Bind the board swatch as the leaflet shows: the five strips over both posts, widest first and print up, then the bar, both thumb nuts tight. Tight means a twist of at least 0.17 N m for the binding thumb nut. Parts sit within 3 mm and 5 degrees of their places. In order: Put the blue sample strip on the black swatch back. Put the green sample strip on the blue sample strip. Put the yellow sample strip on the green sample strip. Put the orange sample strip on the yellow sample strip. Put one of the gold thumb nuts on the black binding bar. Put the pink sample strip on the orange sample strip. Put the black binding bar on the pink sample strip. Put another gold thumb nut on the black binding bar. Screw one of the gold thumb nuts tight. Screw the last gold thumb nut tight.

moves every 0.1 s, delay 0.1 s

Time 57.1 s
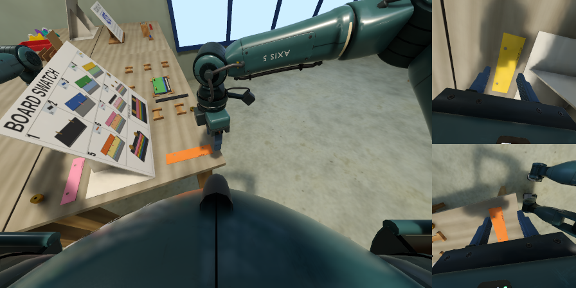C551 R493585321501600500533500406056e565512310 L365595356500600500595500532057e378534283 E500552

R463514505500502501500
R473516504
R484517503501501500500
R494515502
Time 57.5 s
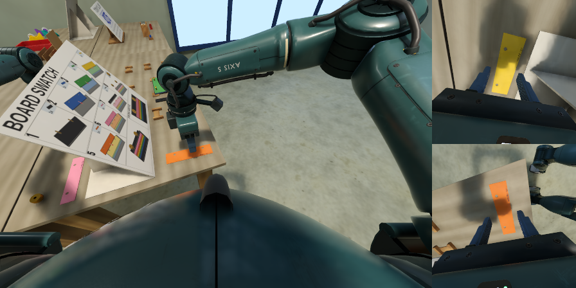C551 R476590323500600499531499405056e549517312 L365595356500600500595500532057e378534282 E500552

R499509500
R500503500 L500500500
hold
hold
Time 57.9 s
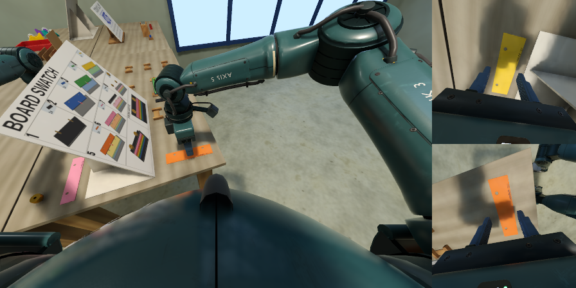C551 R474595323500600500530500405056e546519313 L364595356500600500595500532057e378534282 E500552

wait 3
L503506499
L506513498
L504516497
L502515499
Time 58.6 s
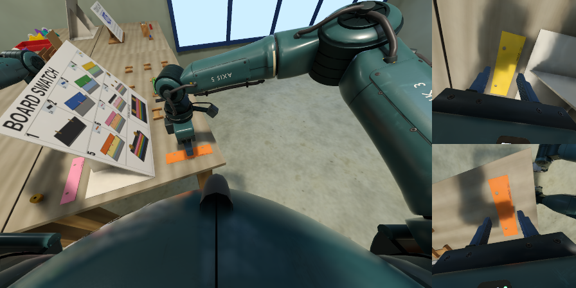C551 R475595323500600500530500405056e546519313 L366598356500600500595500532057e377535282 E500552

L500512500
L500507500
L500503500
hold
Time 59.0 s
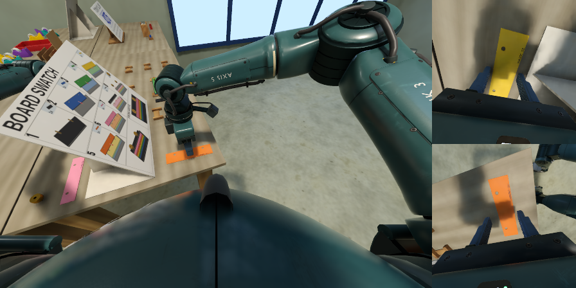C551 R475595323500600500530500405056e546519313 L366603355500600500595500532057e377537282 E500552

hold
L500502500499500500482
hold
hold
hold
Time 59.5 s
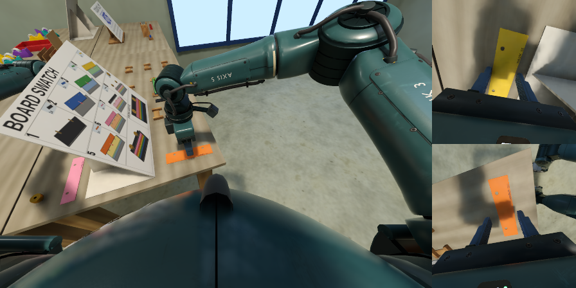C551 R474595323500600500530500405056e546519313 L366603356500600500595500532049e377537282 E500552

L499502499500500500500
hold
hold
R499508498
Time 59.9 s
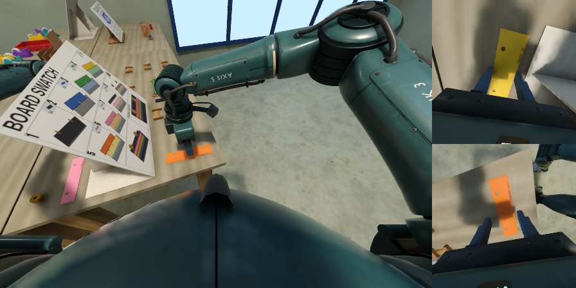C551 R474595323500600500530500405056e546519313 L366603356500600500595500532047e377537282 E500552

R499516496
R499519497
R499517498
R499513500
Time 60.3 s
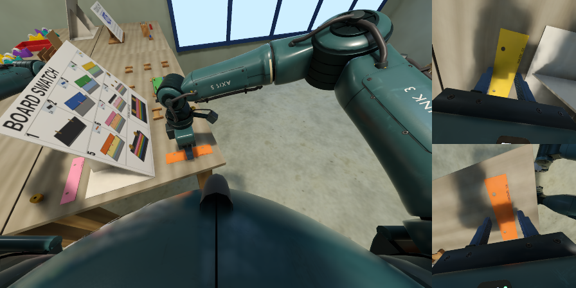C551 R474600322500600500530500405056e545522313 L366603356500600500595500532047e377537282 E500552

R500509500
hold
hold
R500502500500500500477
hold
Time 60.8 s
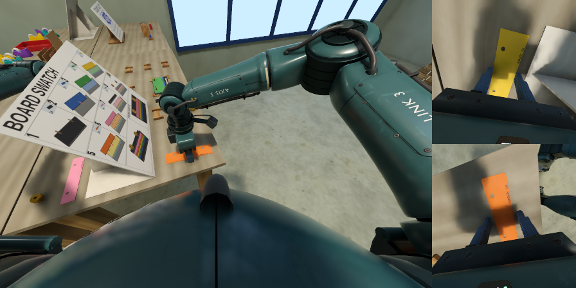C551 R474603322500600500530500405056e545524313 L366603356500600500595500532047e377537282 E500552

hold
hold
hold
hold
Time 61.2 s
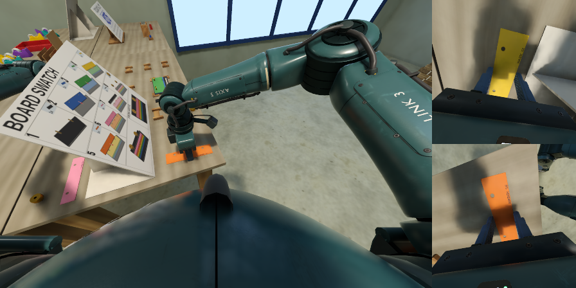C551 R474603322500600500530500405041e545524313 L366603356500600500595500532047e377537282 E500552

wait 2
R500491501 L499491499
R502479501 L500480498
R510467501500501500500 L503469492500501500500
R521464502e523477497 L505465482500502500500
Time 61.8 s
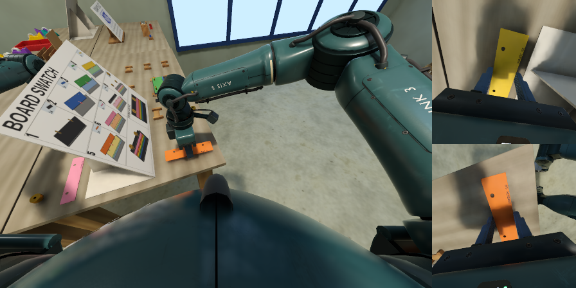C551 R475598322500600500530500405041e546522313 L366597355500600500595500532047e377536281 E500552

R535470504500502500500e536477496 L508469470500503500500
R545479505500503500500 L511477459500505500500
R551488505499503500500 L513486453499507499500
R554493506499503500500 L514491450499507499500
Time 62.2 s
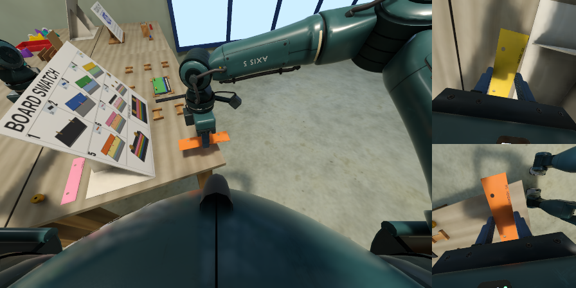C551 R491586324499600501527501404041e560513311 L370586340500600501597500526047e370532268 E500552

R553496506500503499500 L514494451499507499500
R554495506500503499500 L514494450499508500500
R554495505500504499500e545497481 L514494450499509500500
R554496506499504500500e544499478 L514494450499509499500
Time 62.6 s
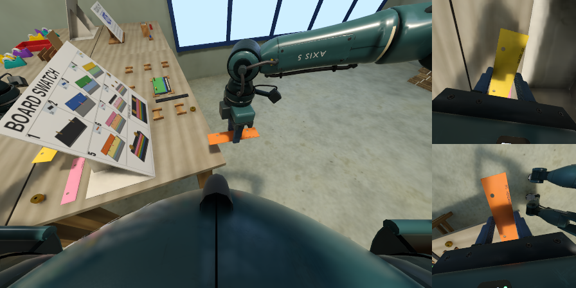C551 R514584327500600500522500403041e582512306 L376583319499600500599501515047e364535248 E500552

R553496506500504500500e541501476 L514494450499508499500
R553496506500504499500 L513494451499508499500
R553495506500504499500 L513494452499508499500e505514457
R554496506499504500500 L513495454499507500500e507516460
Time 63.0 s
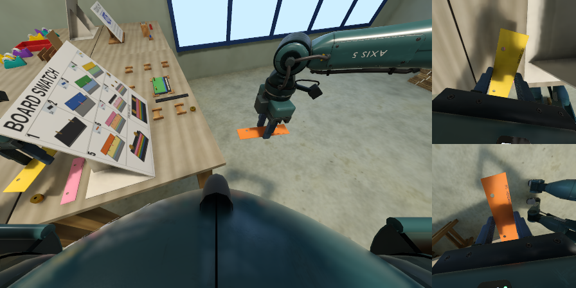C551 R537582329500600500516500401041e601513296 L382580298500600500600500502047e364538229 E500552

R554496506500504500500 L512496459499505500500e509512466
R553495505500503499500 L509496466499504499500e509502468
R552496506500503499500 L507497472e509494473
R549496506500503499500 L506498479499502500500e507493479
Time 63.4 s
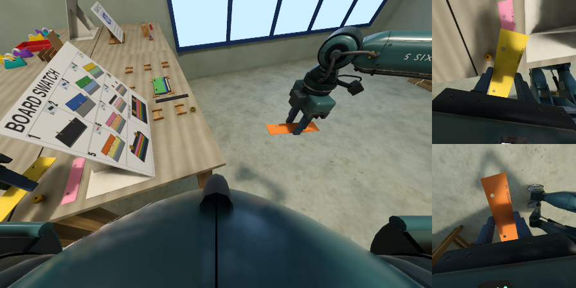C551 R560580332499600500511500401041e615516283 L387579281500600500600500495047e367543213 E500552

R545496505 L504498489
R538497504500502500500 L501500496
R530498503
R523498503
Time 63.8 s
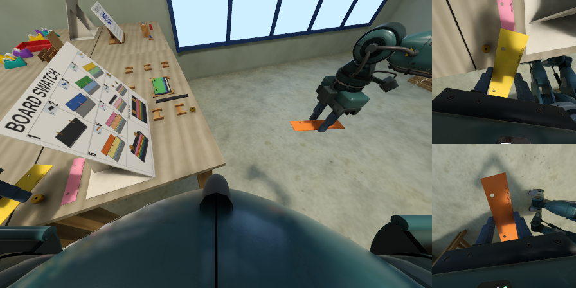C551 R579579334499600500508500400041e622520273 L388579277500600500600500494047e369542207 E500552

R513499502
hold
R500500500
hold
hold
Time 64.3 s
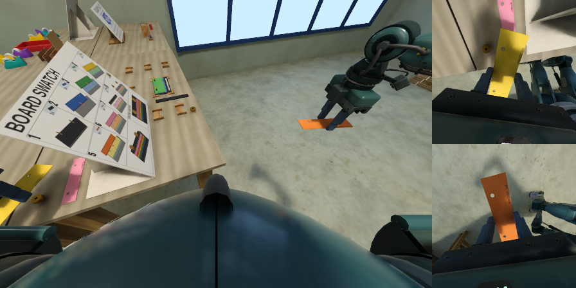C551 R583579335500600500508500400041e624521271 L388579277500600499600500494047e369542207 E500552

B500499501
B501496504
B501494507
B502491509
B502489512
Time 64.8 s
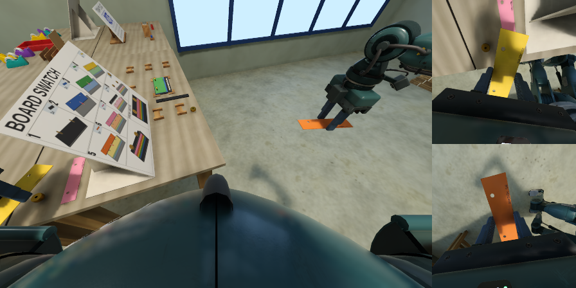C551 R583579335500600500508500400041e624521271 L388579277500600499600500494047e369542207 E500552

B502486515
B503484517
B503481519
B504479522
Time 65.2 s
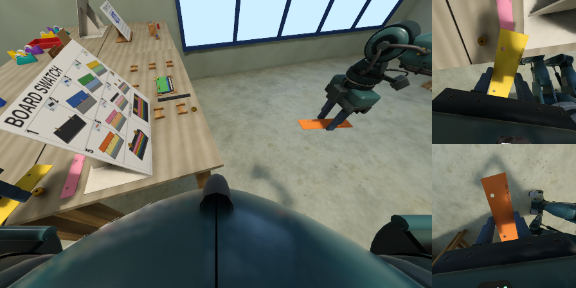C551 R583578335500600500508500400041e624521271 L388579277500600500600500494047e369542207 E500552

B504477525
B505475527
B505473529
B506471531
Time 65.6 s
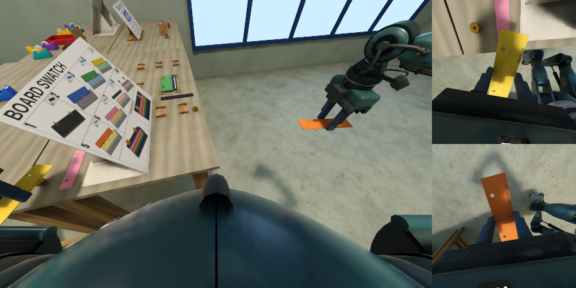C551 R583579335500600500508500400041e624521271 L388579277500600500600500494047e369542207 E500552

B506470533
B506468534
B507467535
B507465537
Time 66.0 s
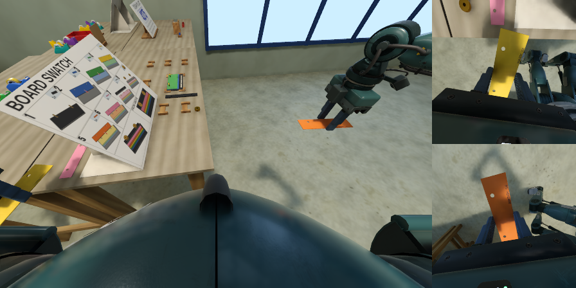C551 R583579335500600500508500400041e624521271 L388579277500600500600500494047e369542207 E500552

B507464539
R500500500 B507463540
B508463540
B508461542
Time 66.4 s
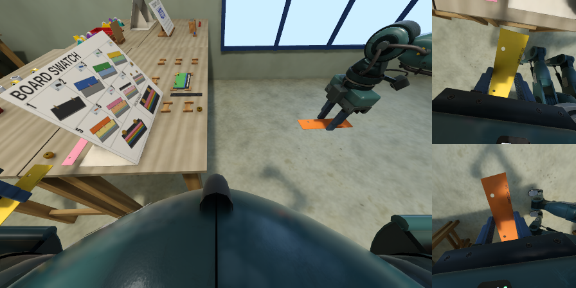C551 R583579335500600500508500400041e623521271 L388579277500600500600500494047e369542207 E500552

B508460543
B508460542
B509460543
B509460543
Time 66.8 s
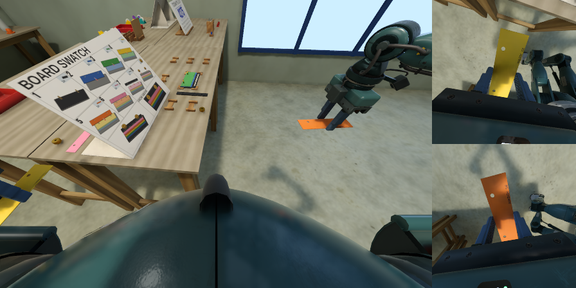C551 R583578335500600500508500400041e624521271 L388579277500600500600500494047e369542207 E500552

B508460543
B508460543
B508461542
B508461542
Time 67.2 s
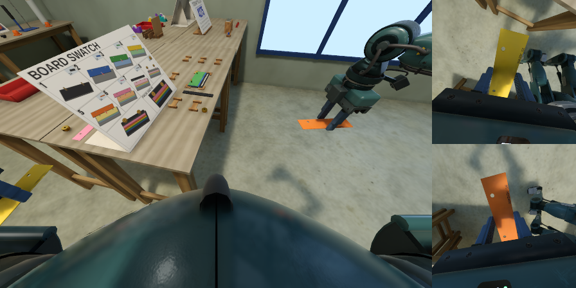C551 R583579335500600500508500400041e623521271 L388579277500600500600500494047e369542207 E500552

B508462541
B507463540
B507463539
B507465537
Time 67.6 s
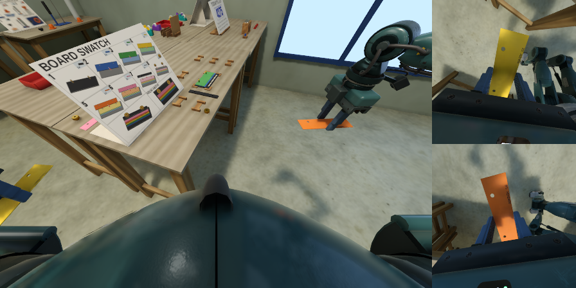C551 R583579335500600500508500400041e624521271 L388579277500600500600500494047e369542207 E500552

B507466537
B507468536
B506470533
B506471531
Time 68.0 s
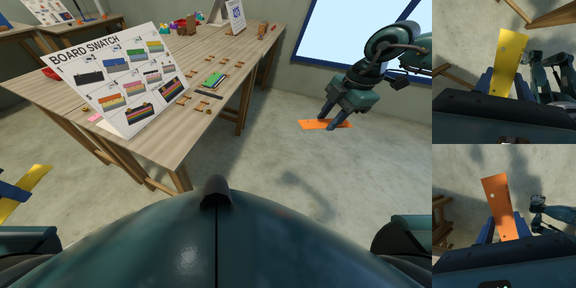C551 R583579335500600500508500400041e623521271 L388579277500600500600500494047e369542207 E500552

B505472529
B505475527
B504477525
B504479522
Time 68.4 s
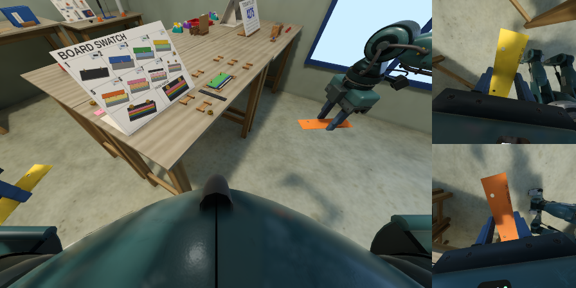C551 R583579335500600500508500400041e623521271 L388579277500600500600500494047e369542207 E500552

B503481520
B503483518
B502486515
B502488513
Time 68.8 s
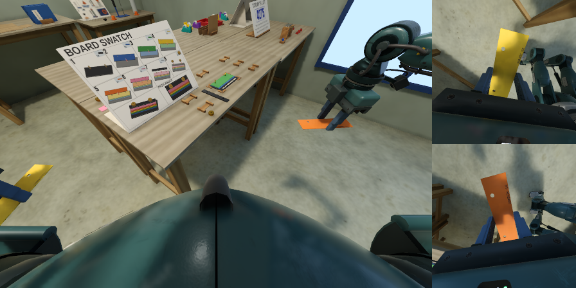C551 R583579335500600500508500400041e623521271 L388579277500600500600500494047e369542207 E500552

B502491510
B502493507
B501496504
hold
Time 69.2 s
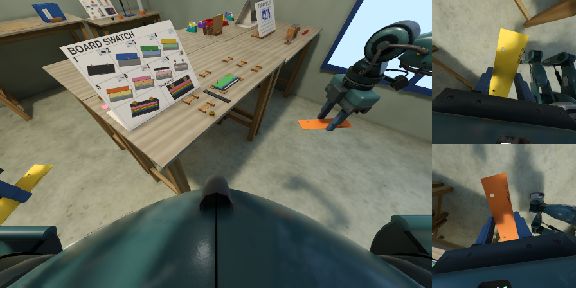C551 R583579335500600500508500400041e623521271 L388579277500600499600500494047e369542207 E500552

B503497502
B508494505
B515489509
L501500501500500500500 B522485512
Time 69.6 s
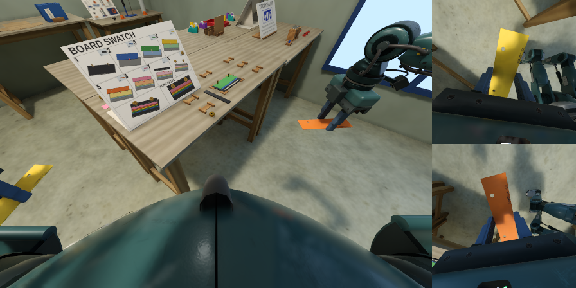C551 R583578335500600500508500400041e624521271 L388579277500600500600500494047e370542208 E500552

B528481515
B533477518
B538474521
B542471523
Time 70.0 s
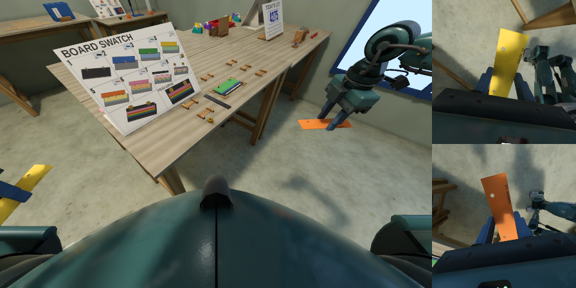C551 R583578335500600500508500400041e624521271 L388579277500600500600500494047e370542207 E500552

B547468526
B550466528
B552465529
B553464529
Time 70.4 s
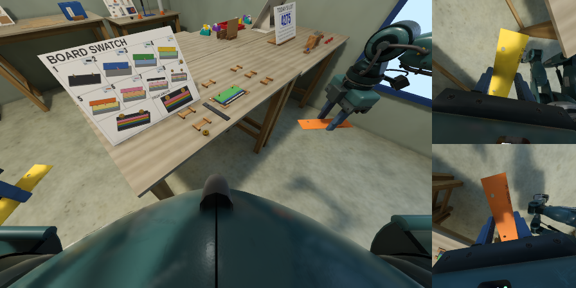C551 R583579335500600500508500400041e624521271 L388579277500600500600500494047e369542207 E500552

B555463530
B554464529
L499500500 B555464530
B553465529
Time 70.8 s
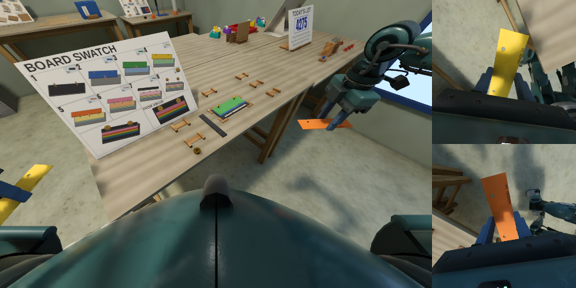C551 R583579335500600500508500400041e623521271 L388579277500600500600500494047e369542207 E500552

B550466528
B547468526
B543471524
B539474521
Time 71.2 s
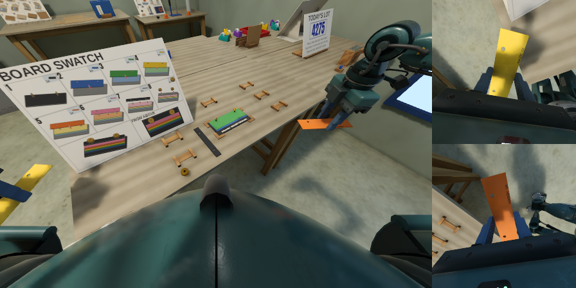C551 R583579335499600500508500400041e623521271 L388579277500600500600500494047e369542207 E500552

B534476519
B529480516
B524484513
B518488510
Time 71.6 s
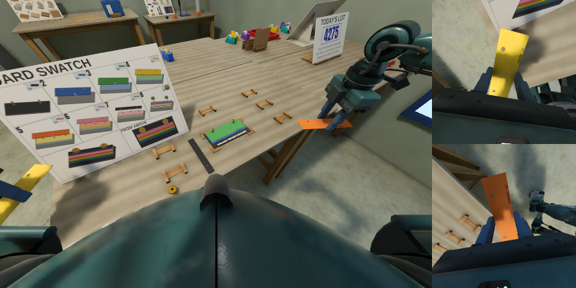C552 R583579335499600500508500400041e623521271 L388579277500600500600500494047e369542207 E500552

B511492506
hold
hold
hold
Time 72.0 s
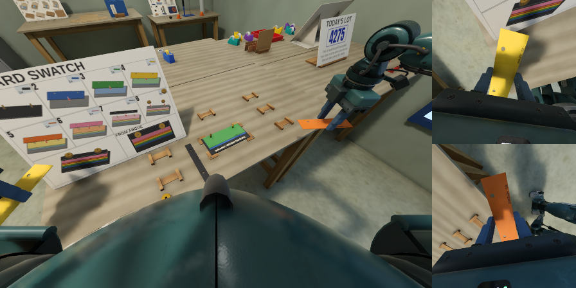C552 R583579335499600500508500400041e623521271 L388579277500600499600500494047e369542207 E500552

hold
hold
hold
hold
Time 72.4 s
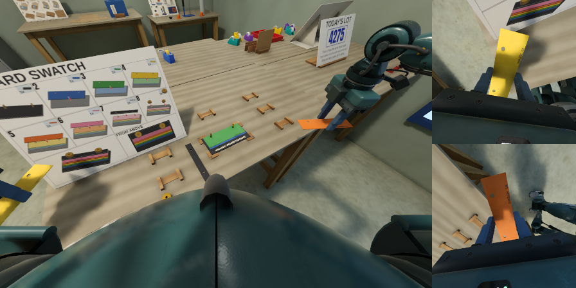C551 R583579335500600500508500400041e624521271 L388579277500600500600500494047e369542207 E500552

L509502506500501500500e496495507
L520503513500503500500e492487517
L531505519500505500500e489488531
L537505523500506500500e487492542
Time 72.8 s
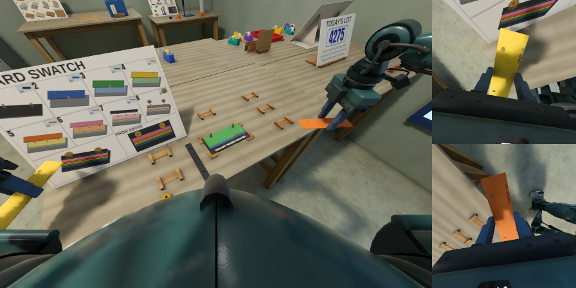C551 R583578335500600500508500400041e624521271 L394579281500600499600500491047e368539211 E500552

L542506525500508499500e489495553
L545506527500510499500
L547506527500511499500
L547505526501512499500
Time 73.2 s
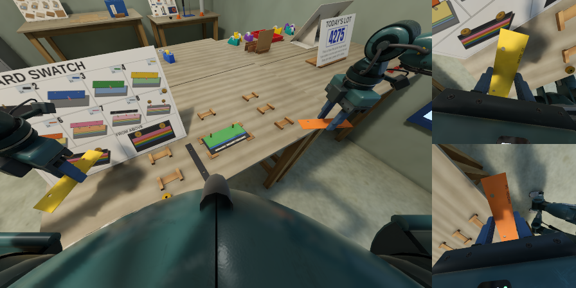C551 R583578335500600500508500400041e624521271 L412582292500600499598500478047e363536233 E500552

L547504526501512500500
L547504525500512500500e516496565
L548504525500513499500e523494563
L548503525501514499500e528496559
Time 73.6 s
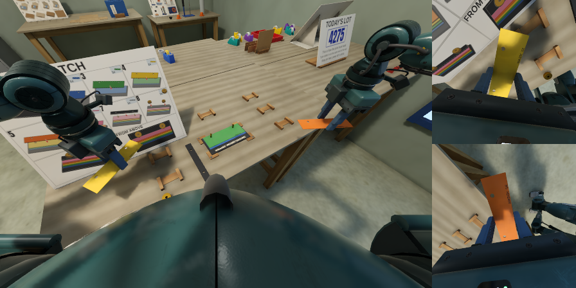C551 R583579335500600500508500400041e624521271 L433584303500600499592500461047e367535262 E500552

L548503524501514499500
L549503523500514499500
L548503523500514500500
L548502523501514500500
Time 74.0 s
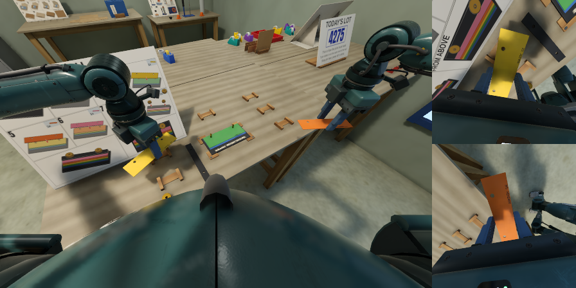C551 R583579335500600500508500400041e624521271 L453585313500600499582500443047e381534287 E500552

L549502523501513500500
L548502524501513499500e543499531
L548503524500512499500e545497527
L547503523500511500500e545499523
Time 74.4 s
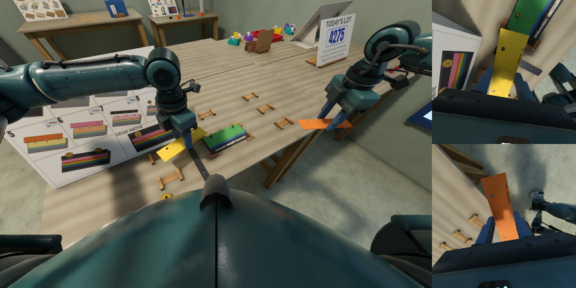C551 R583578335500600500508500400041e624521271 L474586324500600499569500428047e400534303 E500552

L548503523501511500500
L548504524501510499500
L543505522501508499500
L537507519501507499500
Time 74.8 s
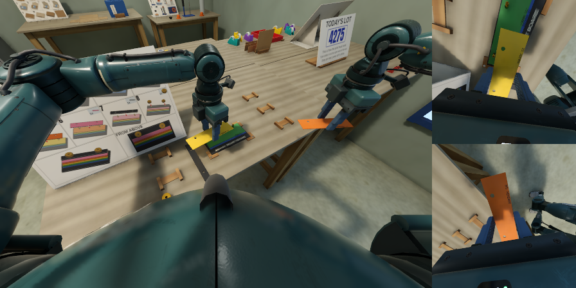C551 R583578335500600500508500400041e624521271 L495588333500600499557500418047e421535312 E500552

L530509515501505500500
L523510512501503500500
L514511508
L505510504
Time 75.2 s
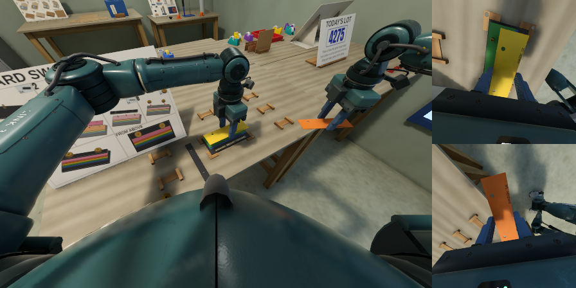C551 R583578335500600500508500400041e624521271 L508592339499600500551500414047e436537315 E500552

L501506502
L500502500
hold
hold
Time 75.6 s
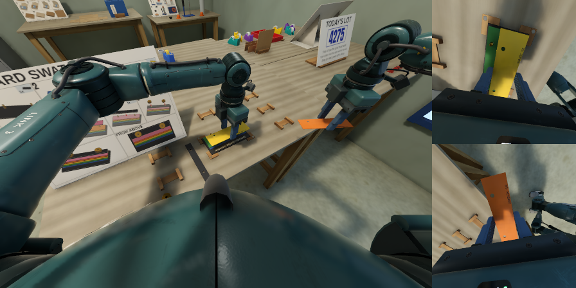C551 R583578335500600500508500400041e624521271 L508594340500600500551500414047e438538315 E500552

hold
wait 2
L497501505496500498500
L494502510493500496500
L493502511492500495500
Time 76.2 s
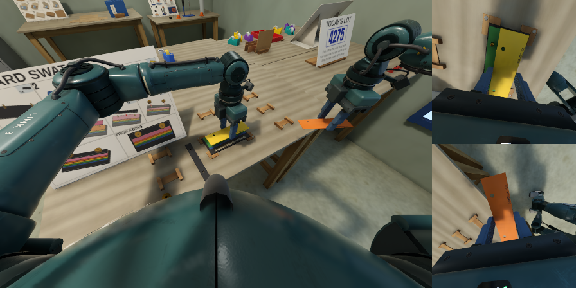C551 R583578335500600500508500400041e624521271 L507594341502600497551496414047e437539315 E500552

L494501510493500495500
L496502507
L497503505
L499504502
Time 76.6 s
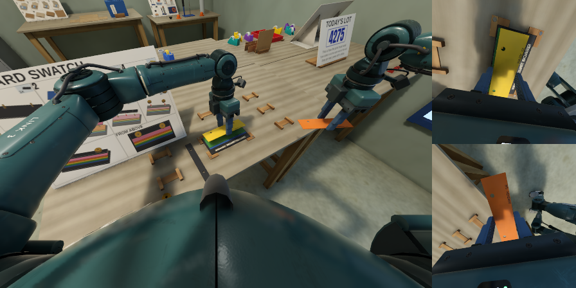C551 R583578335500600500508500400041e624521271 L505595345507599489551487415047e436542315 E500552

L500506501
L500506500e500499500
L499506500
L499506501
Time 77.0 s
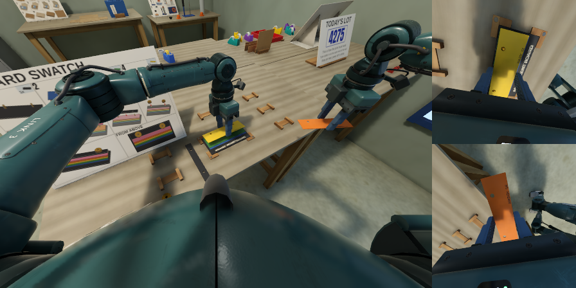C551 R583579335500600500508500400041e624521271 L505598345507599489551487415047e436542315 E500552

L500506501
L500504501
hold
hold
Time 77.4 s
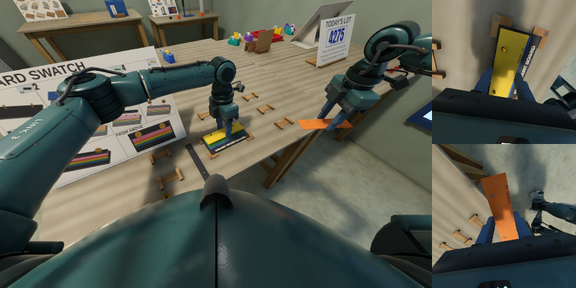C551 R583579335500600500508500400041e624521271 L505599345507599489551487415047e436543315 E500552

hold
L499502501504500503500
L499504501508500505500
L499505501508500505500
L500505500505500503511
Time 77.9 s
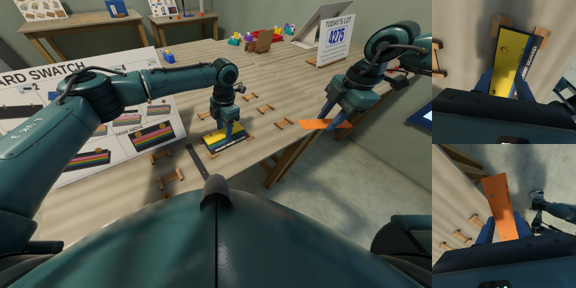C551 R583579335500600500508500400041e624521271 L505600345503600495551494414047e436542315 E500552

L500503500503500501500
hold
hold
hold
